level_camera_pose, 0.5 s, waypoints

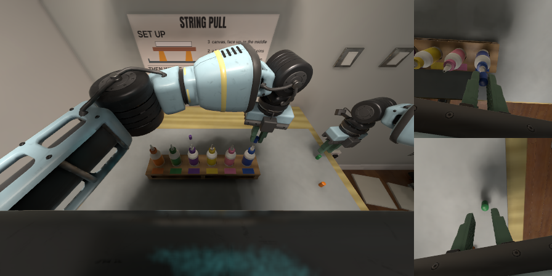R 493 473 327, -1 100 0, 100 1 9, 28. L 160 341 283, 0 100 1, 98 1 -17, 14. Base. Head 0 50. Camera 1408, 0 77 64, 100 0 0
R623618332499600500600501509028 L540585321500600501598501483014 B500500500 E500500

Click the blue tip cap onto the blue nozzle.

R624624331 L539589319500600501598500483000
